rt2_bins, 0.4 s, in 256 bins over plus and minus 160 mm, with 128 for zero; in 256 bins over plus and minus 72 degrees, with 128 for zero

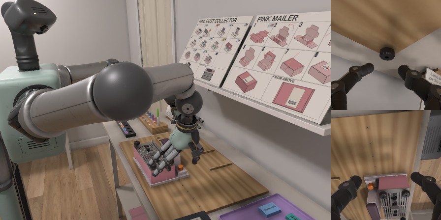R 463 -267 174, 1 25 -97, -100 1 0, 75, tips 0 -47 145, 23 102 129, 0 46 147, -23 102 129. L 762 299 58, 49 26 -83, -54 84 -5, 36, tips 0 28 144, 23 -102 129, 0 -26 147, -23 -99 132. Base. Camera 145 -936 614, 35 88 -32, 92 -39 -4

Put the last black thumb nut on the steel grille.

0 128 128 128 128 128 128 102 128 128 128 128 128 128 128 128 128 128 128 128 131 128 108 128 128 128 180 128 128 128 128 128 128 128 128 128 128 128 128 128 128 128
